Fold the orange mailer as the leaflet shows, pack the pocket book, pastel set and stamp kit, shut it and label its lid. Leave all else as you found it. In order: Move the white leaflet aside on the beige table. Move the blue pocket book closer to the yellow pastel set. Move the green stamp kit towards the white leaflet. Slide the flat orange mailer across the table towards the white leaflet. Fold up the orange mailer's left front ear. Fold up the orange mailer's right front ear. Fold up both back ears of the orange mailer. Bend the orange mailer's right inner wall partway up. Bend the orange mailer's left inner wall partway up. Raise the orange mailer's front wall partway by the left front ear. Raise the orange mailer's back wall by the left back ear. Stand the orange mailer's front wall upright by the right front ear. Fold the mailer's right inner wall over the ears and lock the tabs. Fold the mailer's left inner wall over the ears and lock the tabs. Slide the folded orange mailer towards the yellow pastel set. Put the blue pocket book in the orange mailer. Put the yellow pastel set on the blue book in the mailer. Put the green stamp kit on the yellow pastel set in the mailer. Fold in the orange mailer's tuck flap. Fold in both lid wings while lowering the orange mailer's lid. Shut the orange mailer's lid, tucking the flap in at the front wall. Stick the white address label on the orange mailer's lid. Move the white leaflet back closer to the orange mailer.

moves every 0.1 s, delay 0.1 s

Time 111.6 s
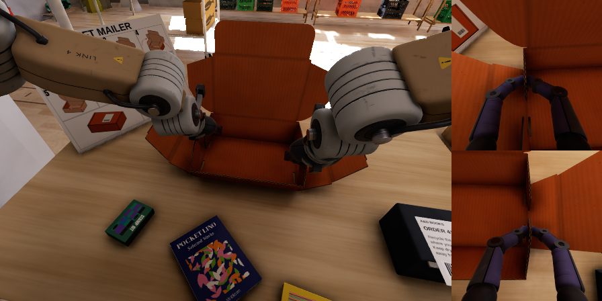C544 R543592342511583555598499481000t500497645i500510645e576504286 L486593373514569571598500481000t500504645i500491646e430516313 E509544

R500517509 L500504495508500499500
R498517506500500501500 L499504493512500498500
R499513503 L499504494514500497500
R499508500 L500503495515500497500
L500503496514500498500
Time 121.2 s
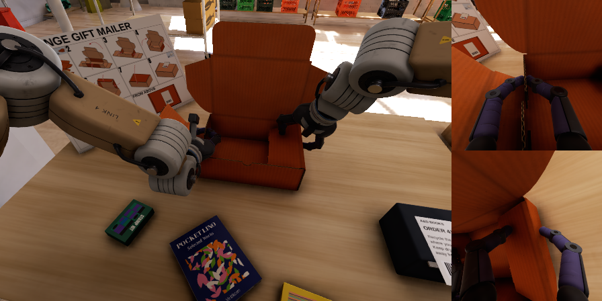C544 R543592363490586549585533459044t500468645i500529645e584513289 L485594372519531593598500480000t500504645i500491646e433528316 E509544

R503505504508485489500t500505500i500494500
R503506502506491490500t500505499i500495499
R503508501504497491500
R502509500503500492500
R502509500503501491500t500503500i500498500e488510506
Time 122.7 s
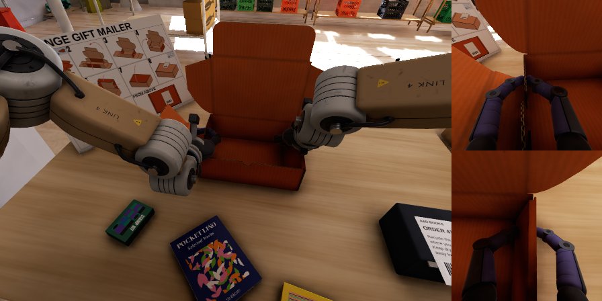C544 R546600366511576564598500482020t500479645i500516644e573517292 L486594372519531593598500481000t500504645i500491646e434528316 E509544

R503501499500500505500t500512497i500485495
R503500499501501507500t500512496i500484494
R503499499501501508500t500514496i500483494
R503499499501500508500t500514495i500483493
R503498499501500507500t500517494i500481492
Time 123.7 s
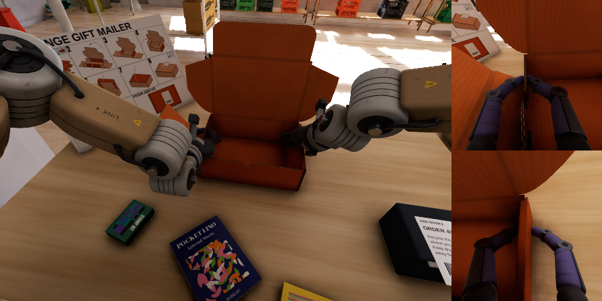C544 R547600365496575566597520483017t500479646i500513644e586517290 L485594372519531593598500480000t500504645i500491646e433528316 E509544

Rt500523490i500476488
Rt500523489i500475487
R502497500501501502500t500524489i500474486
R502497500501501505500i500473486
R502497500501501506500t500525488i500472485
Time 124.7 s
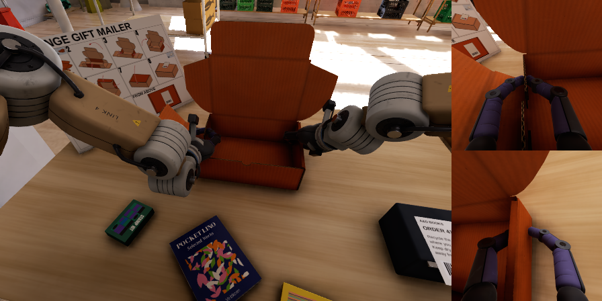C544 R548599365489573567594530483005t500487643i500508643e593519288 L485594371519530593598500480000t500504645i500491646e433528316 E509544

R499497499501500506500
hold
hold
hold
R498500499501500493500t500519491i500475487 Lt500482490i500526485
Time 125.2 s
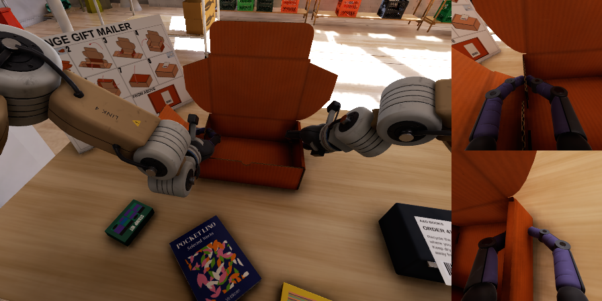C544 R548599365484571568592537483005t500487644i500509643e596520287 L485594371519530593598500480000t500504645i500491646e433528316 E509544

R497502500501501486500t500514493i500481491 Lt500485493i500522489
R497503501502501482500t500511495i500486494 Lt500487494i500519491
R498503501502501482500t500508497i500489496 Lt500489494i500517492
R499504500502501481500t500506498i500491497 Lt500490495i500515493
R499504500502501482500t500505498i500492498 L499507498507500499500i500514493
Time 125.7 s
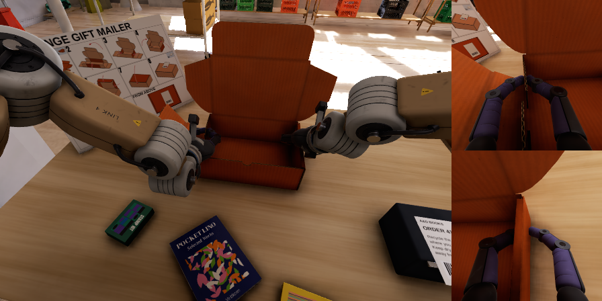C544 R547600366501571570597516483004t500488644i500509644e584519290 L485594372519531593598500480000t500505646i500491646e433528316 E509544

R500506501503501486500t500504498i500494498e475511506 L499506498504500499500t500491496i500513494
R500507501504501491500t500503498e485516506 L499505499502499500500
R501508501505500493500t500502499 L499504500500499500500t500492496i500512495
R501508501505500493500t500504499i500492498 L499502500499499501500
R501511501506500493500i500493498 L499501500497499501500i500511495
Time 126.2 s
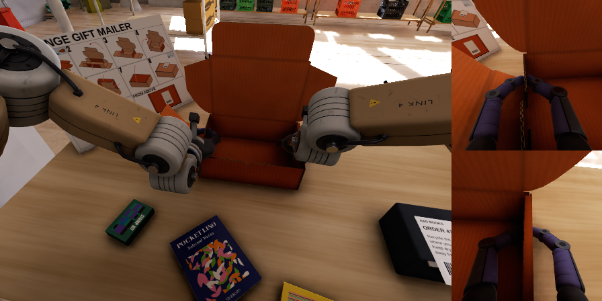C544 R547601367516566574598496483005t500488644i500509644e574522293 L485594372518534592598500481000t500505646i500491646e433528316 E509544

R501512501507500493500e490519504 L500500501496500501500
R501513501507500495500 L500500501497500500500
L500500501t500493497
hold
Li500511496
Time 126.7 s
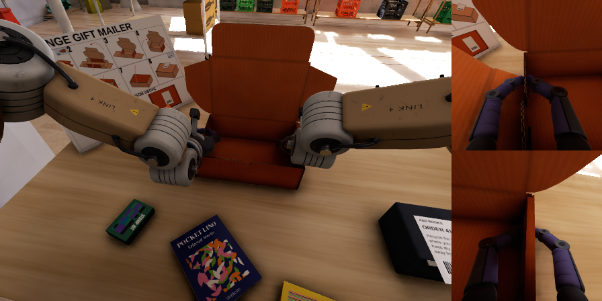C544 R547601368518564575598491484005t500487644i500509645e573523294 L485594372517539590598499482000t500505646i500490646e433526316 E509544

Rt500506498i500490496 L500500500t500494498i500508497
R501511500505501499500t500512495i500482491 L500499500496499501500t500498499i500503499
R501508500503501501500t500515493i500478488 L501498500492499502500t500501500i500499500
R502506499502501502500t500515493i500477488 L501497499490499502500t500503500i500497500
R502503499501500503500t500515493 L501496499490499502500t500505500i500495500
R502500498499499504500 L501495498490498502500t500521500i500483500
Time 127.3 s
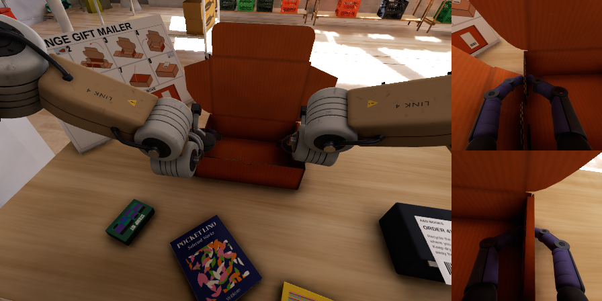C544 R547602367516566573599494484004t500489644i500509644e574523293 L485594372515547587599500483002t500507646i500488646e432524315 E509544

R501498498498499504500 L500492497490498502500t500530500i500472500
R501498498498499503500 L499479495487499502500t500529500
Rt500513494i500481490 L495467492483500501500
R500498497t500507497i500488495 L487460490479501497500t500507500
Rt500505498i500492497 L477461491477501492500
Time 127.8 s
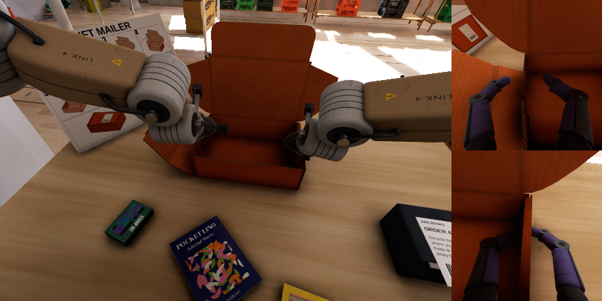C544 R547601366511570571599500485004t500489644i500509644e578521292 L484587369512565575599499485061t500539646i500462647e429515312 E509544

L464469496481502488500
L455477501487502486500
Rt500507498i500491497 L449481504490502485500
L449483505491500486500
L456493507489492487500
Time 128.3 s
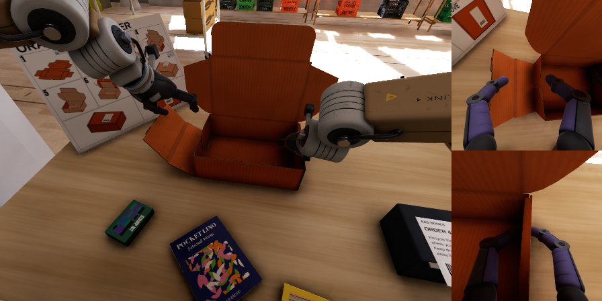C544 R547601366511569571599499485005t500488645i500509645e579521292 L464572368531580551595472485065t500541646i500460646e394512302 E509544

L465505510486483490500
Rt500508497i500489496 L471513512484478493500
R502499499 L472515512483476494500
L472516512482474494500
L474515511484476494500
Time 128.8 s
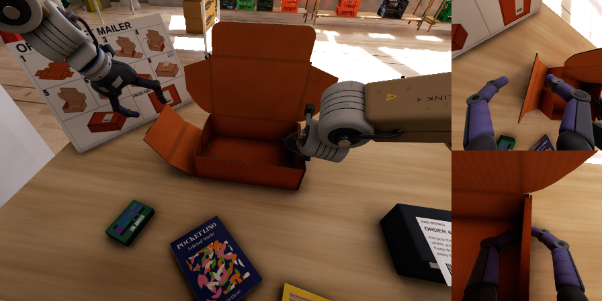C544 R547601366511569571599499485005t500488645i500509645e579521292 L447575373531586541589459520065t500541646i500460646e392515302 E509544

L484509506490484496500
L495503501
hold
hold
R501499499
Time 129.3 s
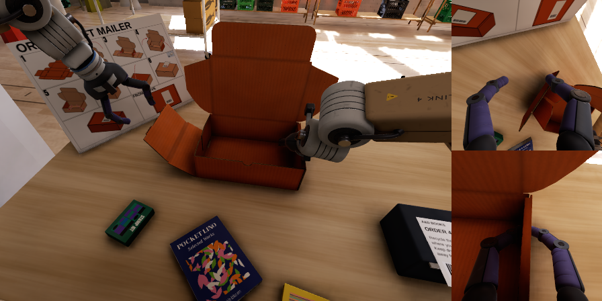C544 R548601366511569571599499485005t500488646i500509646e579521292 L440580376528590534578459546065t500541646i500460646e396517304 E509544

L501498498500500500500
hold
R502499498
hold
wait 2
L501508499499500497500
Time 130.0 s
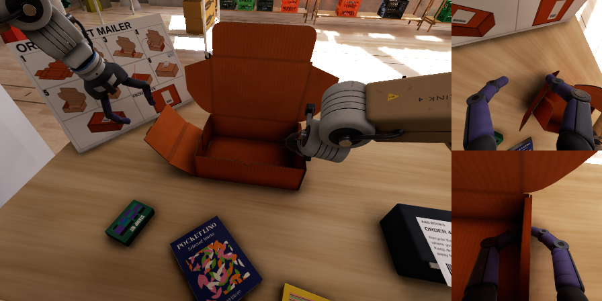C544 R548601366511569571599499485005t500488646i500509646e579521292 L440580376528590534578459546065t500541646i500460646e396517304 E509544

L503519499499500495500
L503524499499500493500
L505523498499500492500
L515516496499500490500
L527509494499500488500
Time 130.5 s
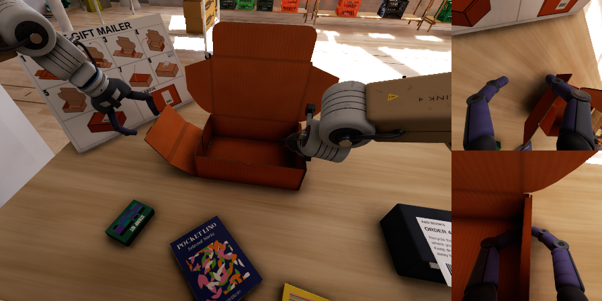C544 R548601366511569571599499485005t500488646i500509646e579521292 L442590376537587532574452547065t500541646i500460646e393523304 E509544

L533505494499500487500
L533504494498500487500
L534504493498500485500
L534503493498500484500
L533501493498500483500
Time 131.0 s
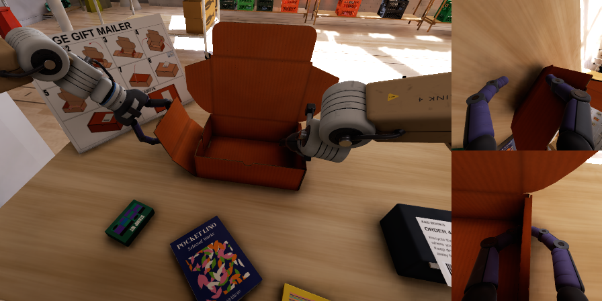C544 R548601366511569571599499485005t500488646i500509646e579521292 L459593374557577529560437549065t500541646i500460646e392532305 E509544

L533499494498500484500
L531492494499500487500
L530485494499501491500t500500499
L528480494499501495500
Rt500510495i500487494 L528478494500500499500
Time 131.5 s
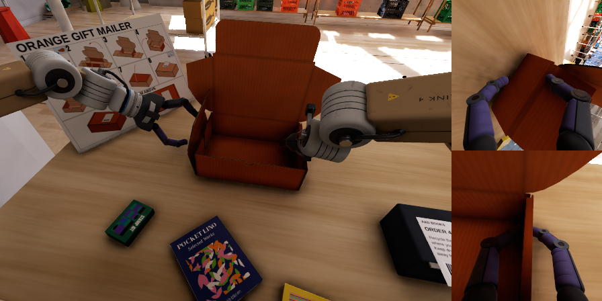C544 R548601366511569571599499485005t500488645i500510646e579521292 L475590371573564527545427551064t500540646i500460646e392539305 E509544

Rt500508496i500489495 L525486495502500508500t500502500
Ri500490496 L524494495503500517500e533474514
L521502496504500525500
L516506496504500531500t500501501
L512510496505500533500
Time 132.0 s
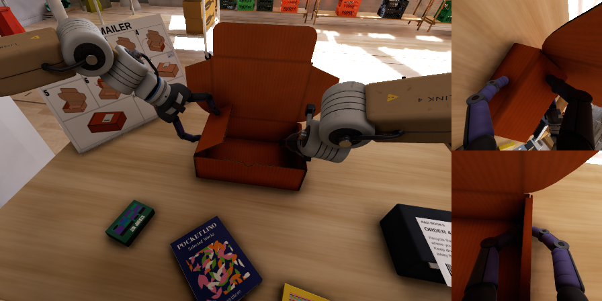C544 R548601366511569571599499485005t500489645i500510646e579521292 L486587370555578529561438549065t500541645i500460646e404530311 E509544

L510510497505500532500
L506506498503500522500
hold
hold
hold
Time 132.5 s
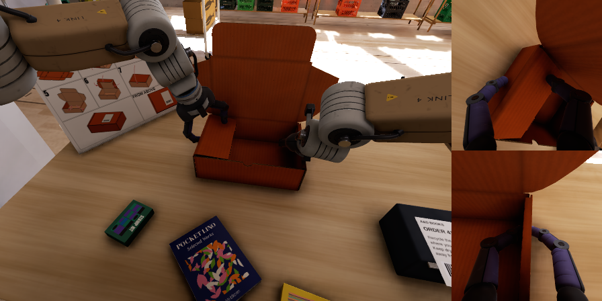C544 R548601366511569571599499485005t500488645i500510646e578521292 L489590369525591534580461546067t500542646i500459646e428520314 E509544

L498503501505508504500t500495500i500505500
L498505504510516507500
L497506505513520509500t500495500i500505500
L497506505513521509500t500501500i500505500
L498506505513521509500i500505500
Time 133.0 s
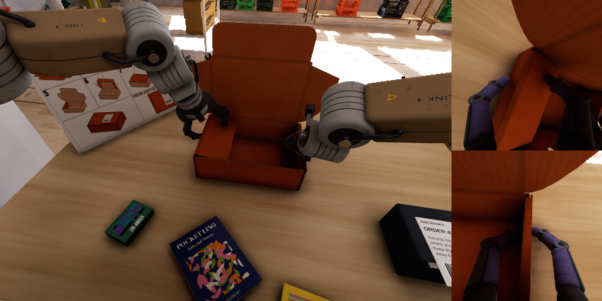C544 R548601366511569571599499485005t500488645i500510646e579521292 L488592371525588541590463522059t500539646i500463646e426520314 E509544

L498506505513520509500i500505500
L497506504512518509500i500505500
L497506504511515509500i500505500
L498507503508509508500i500505500
L499507501507503507500i500505500
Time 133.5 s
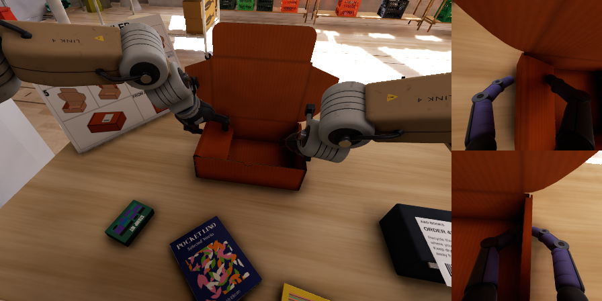C544 R548601366511569571599499485005t500488645i500510646e579521292 L488595375527582551596477487054t500541646i500470646e423520314 E509544

L498508500506500507500i500505500
L498508499506499507500i500505500
L498507499505499507500i500505500
L499505499505499506500i500504500
L499503500504499506500i500504500
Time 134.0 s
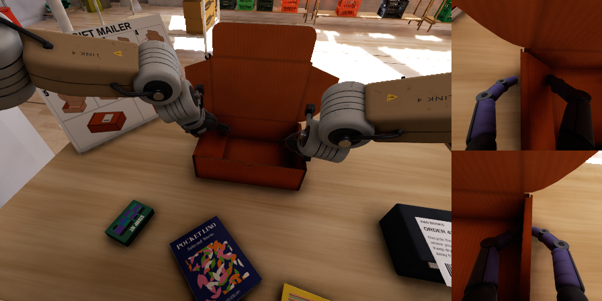C544 R548601366511569571599499485005t500488645i500510646e579521292 L487599375517579558598490485048t500542646i500477646e428521314 E509544

L499503499504500505500i500504500
L499503499504500505500i500504500
L498503499503500505500i500504500
Li500504500
Li500504500
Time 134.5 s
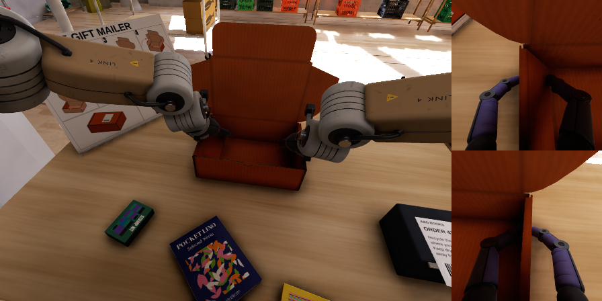C544 R548601366511569571599499485005t500488645i500510646e579521292 L486601375511577563599499484043t500542646i500483646e433522314 E509544

Li500504500
Li500505500
Li500505500
L499499499500500498500t500495500i500505498
L497498500500500495500t500484498i500518491
L496498500499500493500t500473494i500531481
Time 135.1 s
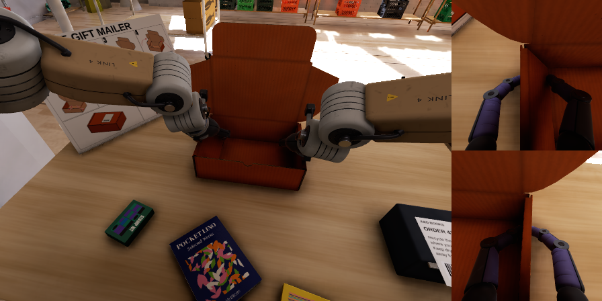C544 R548601366511569571599499485005t500488645i500510646e579521292 L486601376512577563599497485037t500542646i500487647e432522314 E509544

L496497500499500492500t500469491i500537475
R499499499500500501500i500487495 L499497498499500492500t500481494i500528482
Rt500510496i500484493 L498497499499500493500t500482495i500524488
Rt500512495i500482491 L498497499499500493500i500523489
Rt500513494i500479490 L498497499499500493500t500479494i500525487
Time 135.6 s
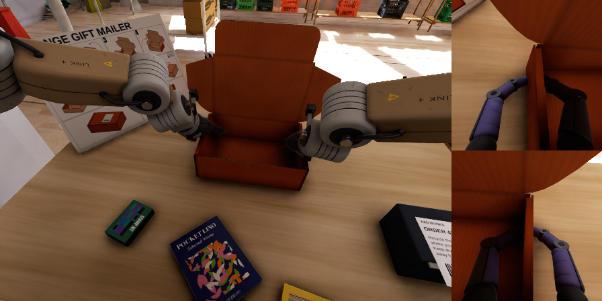C544 R548601366511569571599500485004t500489645i500510646e579521292 L484600376522576562598485485016t500530645i500497642e424523314 E509544

Rt500515493i500476488 L499498499t500477492i500527483
Rt500516492i500474486 L500498499500500498500t500476491i500529480
hold
Lt500479491i500530480
L502499498501500500500t500481493i500527484
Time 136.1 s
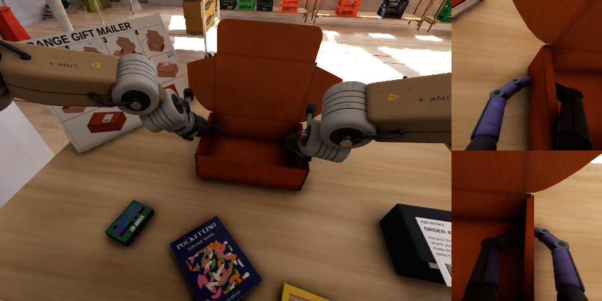C544 R548601366511569571599500485003t500490645i500510646e579521292 L483600376525575561597480485004t500522643i500502641e419524314 E509544

L502500499504500505500t500486495i500520490
L502501500508499511500t500490497i500515493
L502502500510499514500t500492498i500511495
L502502500510499513500t500494498i500509496
L501503500509500509500t500496499i500507497
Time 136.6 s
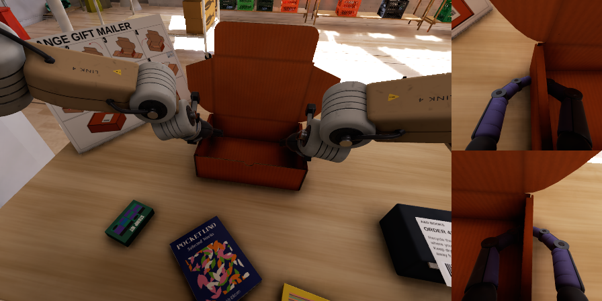C544 R548601366511569571599500485003t500490645i500510646e579521292 L483601377514571569599495485004t500523644i500502644e426524314 E509544

L501503500508500506500t500497499i500506497
L501505500507500504500i500505497
L501506500507500504500t500498499
L501508500507501504500t500496499i500507498
L501511500508500505500i500509497
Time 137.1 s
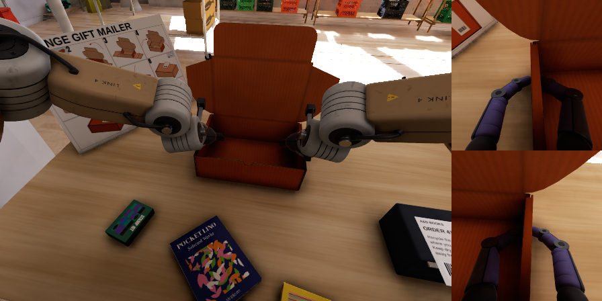C544 R548602366511569571599500485003t500490645i500510646e579522292 L483602378509564577599506484006t500524644i500502644e432526315 E509544

Lt500496500i500508497
Li500508496
Lt500495499
hold
R499498499500500500500 Lt500494499i500510495
Rt500513493i500477488 L501509500504498501500t500491497i500514492
Rt500512494i500479489 L501506499502498499500t500490497i500515491
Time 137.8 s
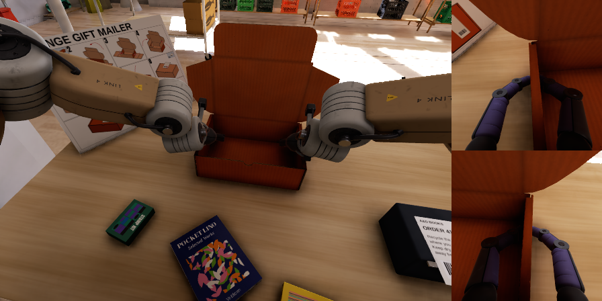C544 R548601367511569571599500485003t500490645i500510646e579522293 L484602378509563577598507483005t500524645i500503645e433525316 E509544

R500498498i500480490 L500503499500498498500t500490497i500516491
R500497498t500511495 L500500499498498498500
R500497498500501500500i500481491 L500498499496499497500e498496499
Rt500507497i500487495 L500495499496500497500
R500497498t500503498i500492497
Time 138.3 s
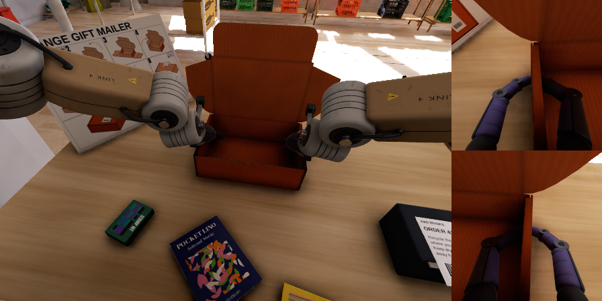C544 R548601366511570571599500484004t500489645i500510646e579521292 L483602378511568573599502484004t500523645i500503644e431524315 E509544

L500496498t500494498i500510495
L500498498500499500500t500497500i500505498
Ri500492497
L500498499500500500500
Lt500496499i500506497
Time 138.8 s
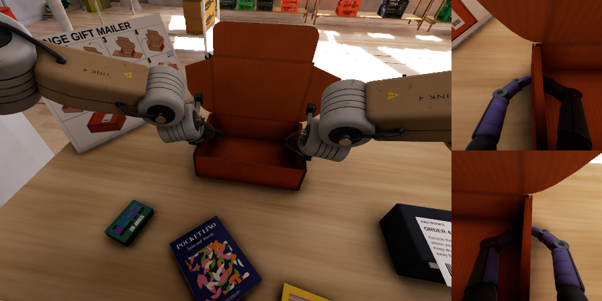C544 R548601366512569571599500484005t500488645i500510646e579521292 L483601377511569571599500484006t500524646i500502645e430523314 E509544

hold
L500499498
hold
hold
R499498498
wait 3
B497497500
B488489500
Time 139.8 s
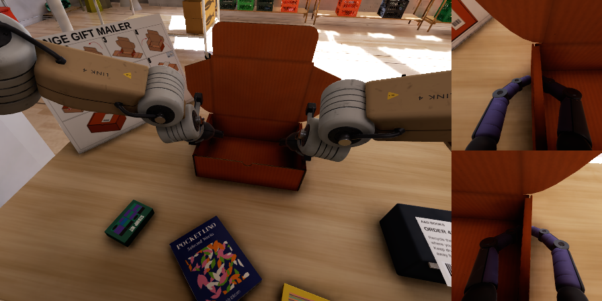C544 R548601365512569571599500484005t500488645i500510646e578521292 L483601377512569571599500484006t500524646i500502645e430523314 E509544

B476478500
Lt500494498i500509496 B466470500
Lt500492498i500511495 B462466500
Lt500496499i500507497 B464468500
Lt500496499 B474476500
